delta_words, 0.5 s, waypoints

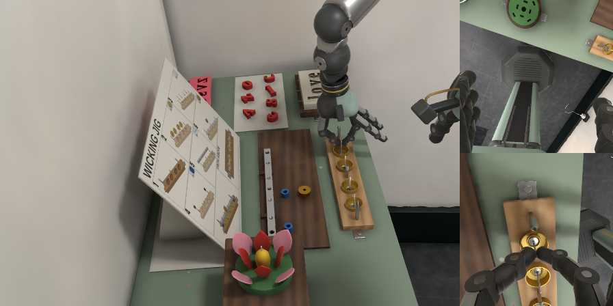R 181 745 918, 11 99 0, 99 -11 -3, 0, tips 0 -10 145, 23 95 136, 0 7 147, -23 95 136. L 268 465 493, 0 100 0, -22 0 98, 126, tips 0 76 145, 23 -74 147, 0 -74 147, -23 -74 147. Base. Camera 800, -8 63 77, 99 12 0

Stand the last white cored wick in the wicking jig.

R right 0 open 6t500496500i500500499m500505500r500500500 L right 0 tipaway 0 B500500500
